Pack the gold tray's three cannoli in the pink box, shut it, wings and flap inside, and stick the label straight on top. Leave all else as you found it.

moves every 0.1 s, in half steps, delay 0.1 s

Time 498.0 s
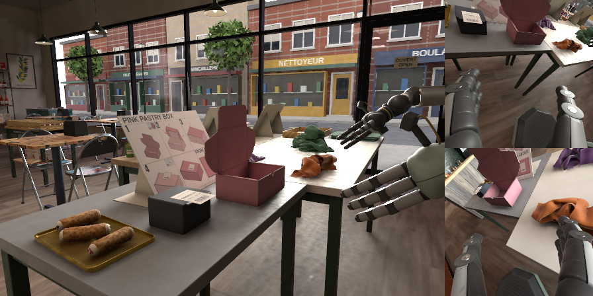C510 R620537527416550480501538592126t500425645i523574647m500574647r477574647e746497506 L572541379465551578582476553126t500576645i523426647m500426647r477426647e668484306

hold
B503502497
B509508489
R499500499 L499500499 B518516479
R494500497 B528523469
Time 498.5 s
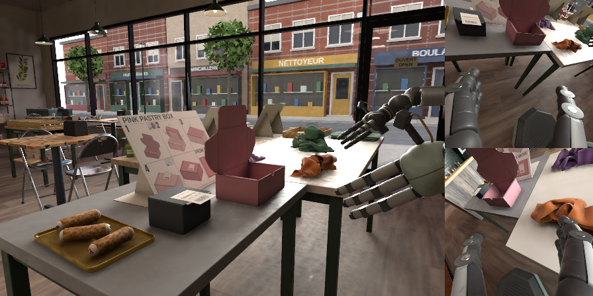C510 R621537528415550481503539592126t500425645i523574647m500574647r477574647e745497504 L569540381466551579583476551126t500576645i523426647m500426647r477426647e664484306

B537529461
L490506499 B542534454
B546537449
B549539445
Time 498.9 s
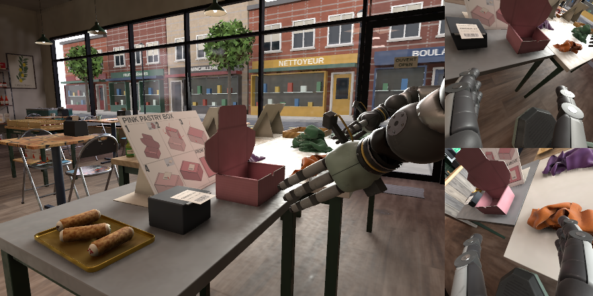C510 R613537530414551492514538591126t500425645i523574647m500574647r477574647e736497492 L544541390477551583588476540126t500576645i523426647m500426647r477426647e632484304

B551539444
B549538446
B545535451
B541533455
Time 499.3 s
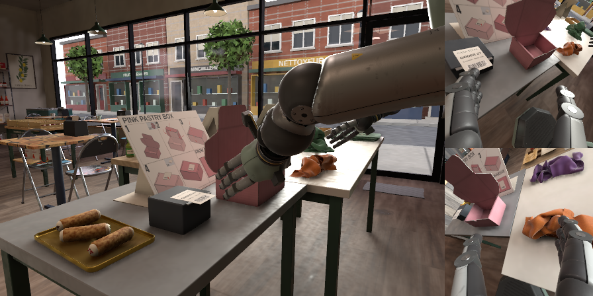C510 R605537534414551507529538588126t500425645i523574647m500574647r477574647e720497476 L514541408491551585594475525126t500576645i523426647m500426647r477426647e588484308

B534528462
B525521471
B516513481
B507505492
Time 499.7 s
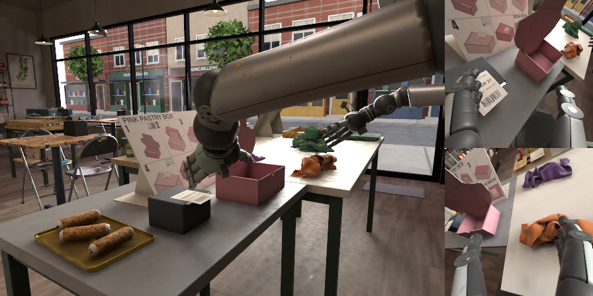C510 R601537537415551516538538584126t500425645i523574647m500574647r477574647e708497467 L496542422500551586596475515126t500576645i523426647m500426647r477426647e556484316

hold
hold
hold
hold
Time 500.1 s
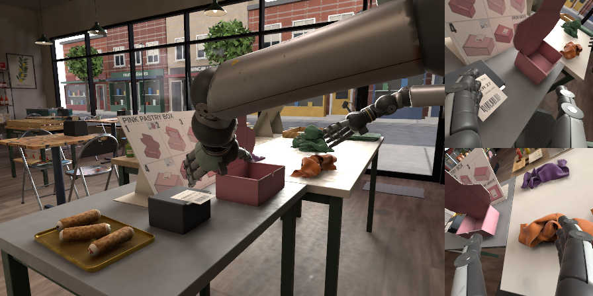C510 R602537538415550516539538584126t500425645i523574647m500574647r477574647e707496466 L497541423500551586596476514126t500576645i523426647m500426647r477426647e553484317

hold
hold
hold
hold
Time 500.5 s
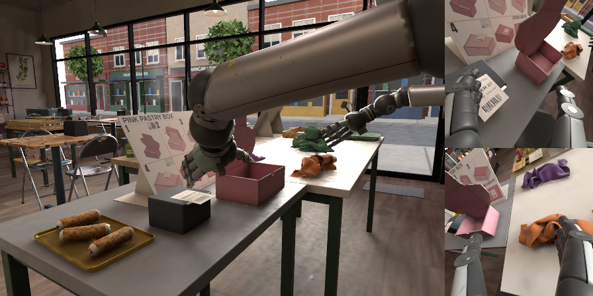C510 R601537538415551516539538584126t500425645i523574647m500574647r477574647e706497466 L496541423500551586596476514126t500576645i523426647m500426647r477426647e553484317

R500498500501496496500t500503500i500497500m500497500r500497500 L501498499495500506500t500497500i500503500m500503500r500503500
R494498500505492491500t500506500i500494500m500494500r500494500 L496498499488500513500t500493500i500507500m500507500r500507500
R486496504508488488500t500509500i500491500m500491500r500491500 L490496499481502521500t500490500i500509500m500509500r500509500
R476494506508484485500t500510500i500490500m500490500r500490500 L484496497477502525500t500489500i500510500m500510500r500510500
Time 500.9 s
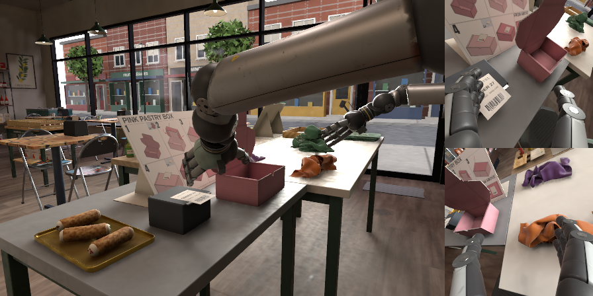C510 R600537538417554514537535586122t500429645i523569647m500569647r477569647e707496469 L495541422497556582597483515122t500571645i523431647m500431647r477431647e553483317

R465492506509482484500t500510500i500490500m500490500r500490500 L478496494475502528500t500490500i500510500m500510500r500510500
R456490507513478482500t500508499i500489499m500489499r500489499 L474496493472504531500t500492500i500511500m500511500r500511500
R451488507515476484500t500506499i500489499m500489499r500489499 L471496493471506533500t500494500i500511500m500511500r500511500
R447488509513476485500t500506500i500489500m500489500r500489500 L468496493474506533500t500495500i500511500m500511500r500511500
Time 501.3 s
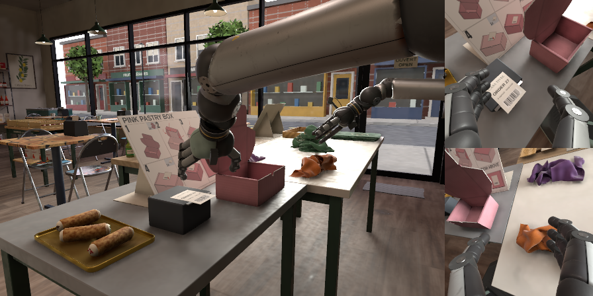C510 R592536539423563507527523594098t500440645i523555647m500555647r477555647e704496483 L490541421485570570599508513098t500560646i523444647m500444647r477444647e550480315

R444488509515474486500t500507500i500490500m500490500r500490500 L465498491474506533500t500494500i500511500m500511500r500511500
R442488508515472489500t500508499i500489500m500489500r500489500 L465500488475508534500t500493499i500511500m500511500r500511500
R440488508514470494500t500509500i500489500m500489500r500489500 L465500488475510534500t500491499i500511500m500511500r500511500
R440488508511470497500t500509500i500488500m500488500r500488500 L462502488476512533500t500491500i500512500m500512500r500512500
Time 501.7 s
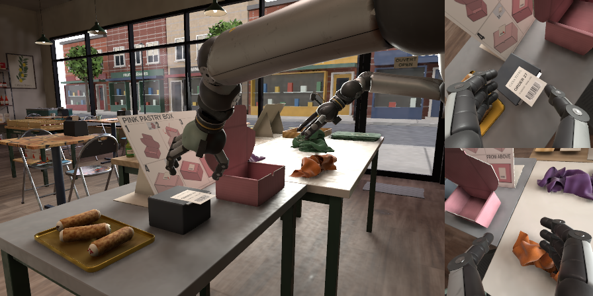C510 R579534541428569499509510599078t500447645i523543646m500543646r477543646e695496501 L482541419470577557594534503079t500553645i523457647m500457647r477457647e545478315

R441486506508468500500t500510500i500488500m500488500r500488500 L457504485478516531500t500490500i500512500m500512500r500512500
R441488506507468501500t500510500i500488500m500488500r500488500 L452504484478518531500t500490500i500505500m500505500r500505500e472486502
R442490505506468503500t500510500i500488500m500488500r500488500e437484559 L450506484475522528500t500490500i500505500m500505500r500505500e462482504
R446490503502468504500t500510500i500495500m500495500r500495500e444472560 L448508483474522523500t500490500e457482510
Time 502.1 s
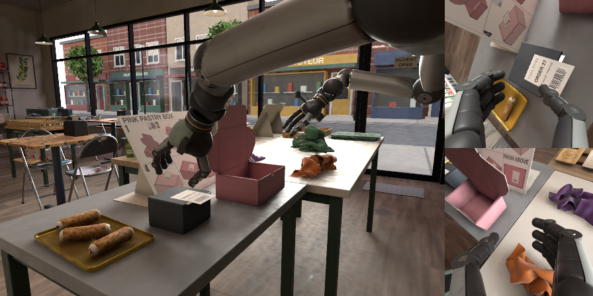C510 R566532542430570487485504599054t500457645i523529647m500529647r477529647e681494515 L471542416459578547583554484057t500543645i523468647m500468647r477468647e541476316

R449490506500468506500t500511500i500495500m500495500r500495500e444466560 L447508485474524520500t500489500
R451492504500468506500t500512500i500497500m500497500r500497500e441464554 L445508486471524517500t500496499i500503499m500503499r500503499
R453494504499468507500t500512500e436464550 L444508485467524513500t500488497i500508498m500508498r500508498
R455494503498468509500t500507498i500496499m500496499r500496499e430462545 L440510484465524509500t500498500i500501500m500501500r500501500
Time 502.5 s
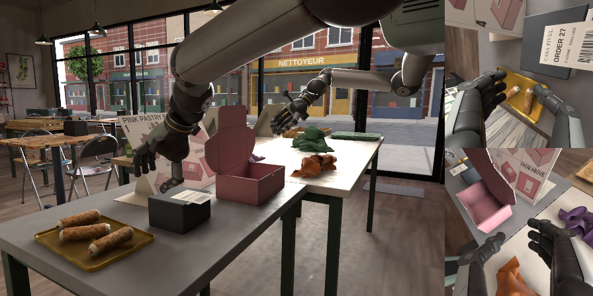C510 R554530543433568470461502592036t500469645i523523646m500523646r477523646e668488527 L459544412456581538569558457045t500534645i523471646m500471646r477471646e530472318

R455494500496468507500t500501500i500499500m500499500r500499500e426460541 L440512484464522508500t500496499i500501500m500501500r500501500
R456494498495468509500t500502500e420456539 L440512484463520505500t500501501i500496501m500496501r500496501
R459498495495468509500t500506499i500498500m500498500r500498500e411452533 L440514484463520502500
R463498494493470507500t500516495i500493498m500493498r500493498e405448525 L438512485463520499500
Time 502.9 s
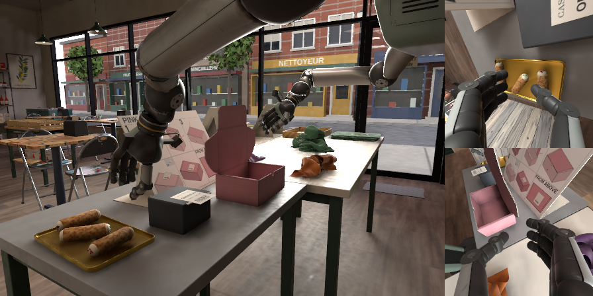C510 R544530542438562452440502580030t500474645i523521646m500521646r477521646e652479536 L445548408457588522558545432040t500530644i523473646m500473646r477473646e516469327

R467500492492472509500t500502500i500501500m500501500r500501500e396444517 L440516486463520496500i500499500m500499500r500499500
R472502489492474509500e390442509 L441518488466520496500
R478500489495478506500e392442498 L451518489470518495500
R485504487495482503500e391444484 L464516492476516494500
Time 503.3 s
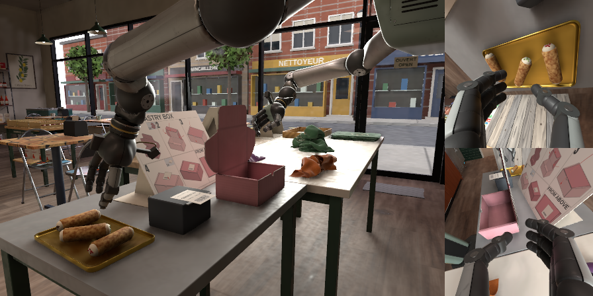C510 R537530540447555436424502565024t500479644i523521646m500521646r477521646e631468540 L431553405461592504546524415042t500531645i523471647m500471647r477471647e507472341

R488504489496486504500e388450472 L471514493478514494500
R487500494497490506500 L477516493478512494500
R493498493497488506500 L483516495481510494500
R501500490497488503500 L492514500486510495500
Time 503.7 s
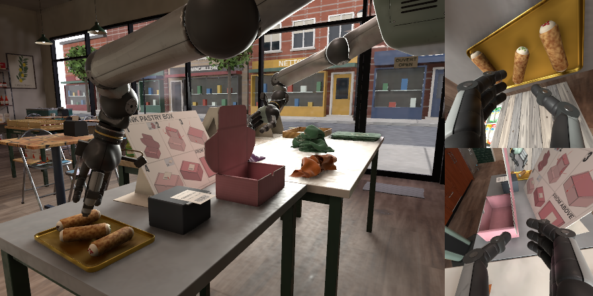C510 R533531539451552430418500557027t500477645i523522646m500522646r477522646e610458536 L425557403466594493538506408042t500531645i523471647m500471647r477471647e502474354

R505500491497492500500 L499508501490506499500
R507500493499496501500 L503502500496502499500
hold
hold
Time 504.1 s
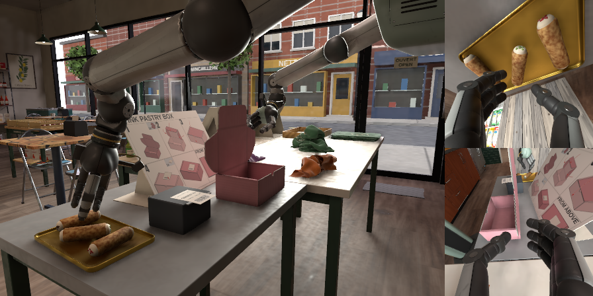C510 R533531538455550426414500552027t500477645i523522646m500522646r477522646e608456535 L424559403468594488534500406042t500531645i523471647m500471647r477471647e500474359

hold
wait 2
R505496497 L504494501
R508496494 L506494500
hold
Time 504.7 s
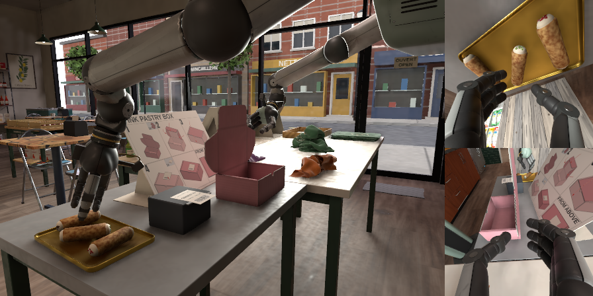C510 R533531538455550426415500552027t500477645i523522646m500522646r477522646e608456535 L424559403468594488535500406042t500531645i523471647m500471647r477471647e500474359

hold
hold
R504496498 L504516504
L507534507
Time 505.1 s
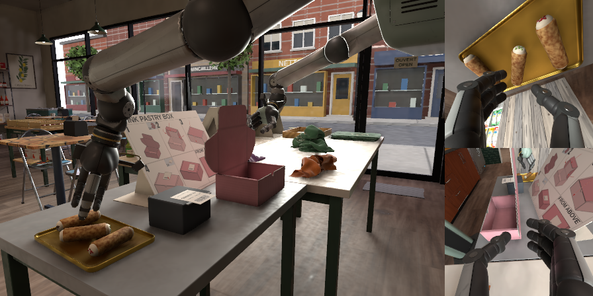C510 R533531537455550426415500552027t500477645i523522646m500522646r477522646e608456535 L424559403468594488535500406042t500531645i523471647m500471647r477471647e500474359

L506544505
L503544503
L501536501
L500526500
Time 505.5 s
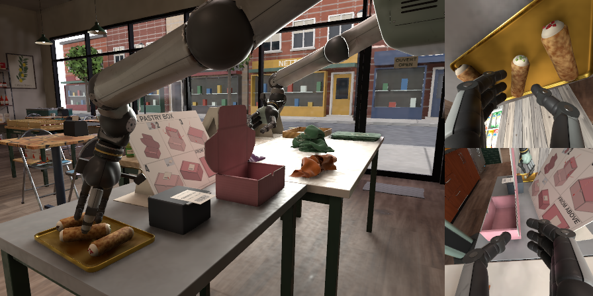C510 R533531537455550426415500552027t500477645i523522646m500522646r477522646e608456535 L424568404469594488535500406042t500531645i523471647m500471647r477471647e501477362

L501512499
hold
L504500498
hold
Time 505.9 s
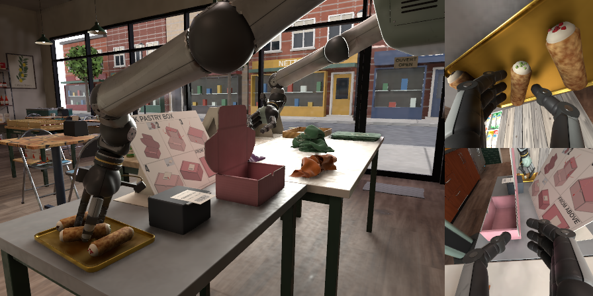C510 R533531537455550426415500552027t500477645i523522646m500522646r477522646e608456535 L424572404468594489535500406042t500531645i523471646m500471647r477471647e501478363

L503500500499502501500t500498500i500501500m500502500r500502500
L503496500t500495500i500504500m500505500r500505500
L504494498
Lt500495500i500504500m500505500r500505500
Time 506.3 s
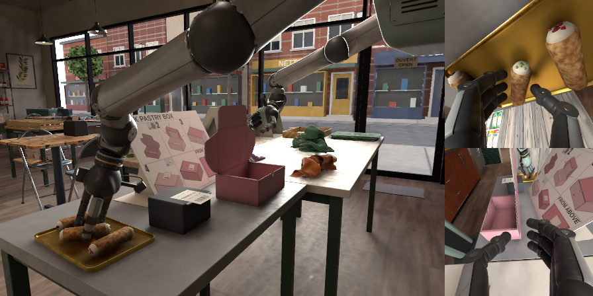C510 R533531537455550426415500552027t500477645i523522646m500522646r477522646e608456535 L424572404468594489534500406037t500528645i523473646m500474647r477474647e501478363

L503492500t500495500i500504500m500505500r500505500
L503476500t500495500i500504500m500505500r500505500
L506454500t500495500i500504500m500505500r500505500
L523436507500508506500t500495500i500504500m500505500r500505500
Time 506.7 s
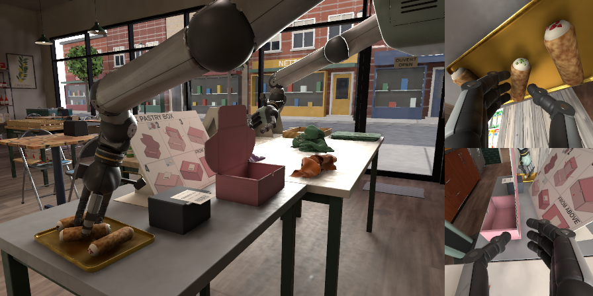C510 R533531537455550426415500552027t500477645i523522646m500522646r477522646e608456535 L424568404468594488534500406026t500523645i523478646m500479647r477479647e501478362

L543428517503518511500t500495500i500504500m500505500r500505500
L565430523504522514500t500495500i500504500m500505500r500505500
L581440529504520514500t500495500i500504500m500505500r500505500
L591452536503520511500t500495500i500504500m500505500r500505500
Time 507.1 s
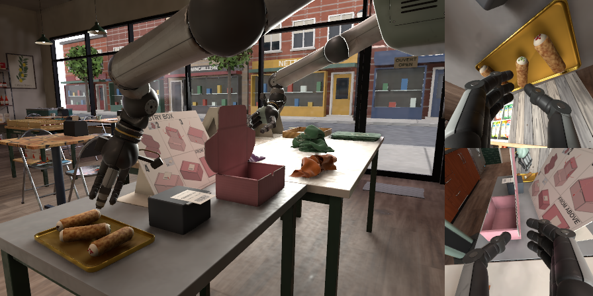C510 R533531537455550426415500552027t500477645i523522646m500522646r477522646e608456535 L434554408459591495521504402015t500518645i523482646m500485647r477485647e503474350

L596460540505520510500t500495500i500504500m500505500r500505500
L597468541505520510500t500495500i500504500m500505500r500505500
L599476540505518507500t500495500i500504500m500505500r500505500
L600482541506518505500t500495500i500504500m500505500r500505500
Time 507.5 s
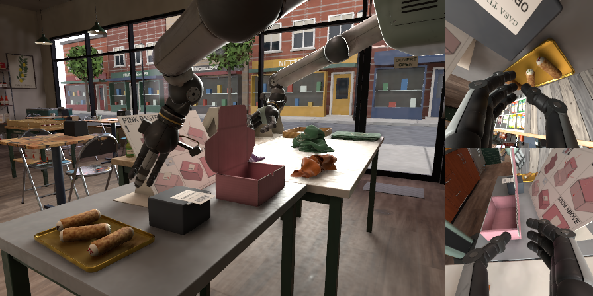C510 R533531537455550426415500552027t500477645i523522646m500522646r477522646e608456535 L455546418451587505506509401004t500512645i523487646m500491647r477491647e506471341

L596488546506520505500t500495500i500504500m500505500r500505500
L598490550504520504500t500496500i500504500
L595494553506518503500i500504501
L591496554506518500500t500497500i500504500
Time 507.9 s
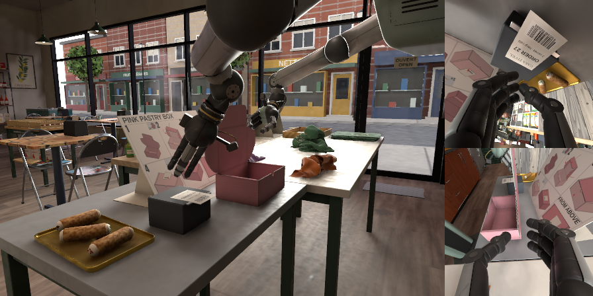C510 R533531537455550426415500552027t500477645i523522646m500522646r477522646e608456535 L475543428450585515491513401000t500508645i523491646m500494648r477496647e509474340

L591500557504520498500t500498499i500499500
L587500564504520496500t500495498i500501499m500504498r500502499
L585500567503518494500r500501499
L579502571501518496500r500501499
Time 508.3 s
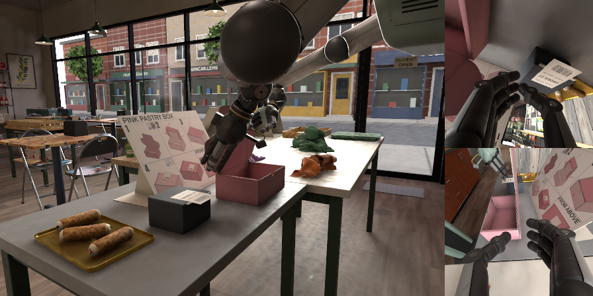C510 R533531537455550426415500552027t500477645i523522646m500522646r477522646e608456535 L494543442454585525478516404000t500508645i523493646m500493648r477497646e513483346

L573502571500516494500e508544593
L557500559500512494500e454490593
L533498538498508496500e422446575
L520502523497504497500e431442562
